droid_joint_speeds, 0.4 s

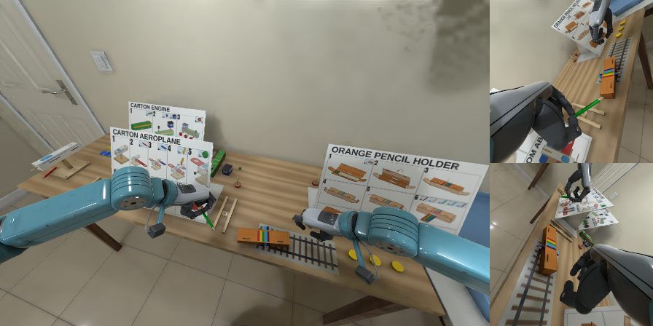R joints 39 63 -55 133 44 -51 11, 404 -172 90, 18 -1 -98, 59 80 10, 5, tips 17 33 106, 18 62 108, 6 43 74. L joints 54 56 -59 129 54 -60 20, 430 145 128, 5 -4 -100, -68 73 -6, 0, tips 18 -37 106, 19 -53 108, 6 -44 66. Torso joints 287. Base. Head 3 41. Camera 160 4 570, 75 4 -66, 5 -100 0

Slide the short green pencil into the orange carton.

[0.00, 0.00, 0.00, 0.00, 0.00, 0.00, 0.00, 0.95, 0.000, 0.000, 0.000, 0.000, 0.000, 0.000, 0.000, 0.000, 0.000, 0.26, -0.86, -0.29, -0.54, 0.09, -0.19, -0.42, 1.00, 0.000, 0.000, 0.000, 0.000, 0.000, 0.000, 0.000, 0.000, 0.000, 0.000, 0.000, 0.000, 0.000, 0.00, 0.00]
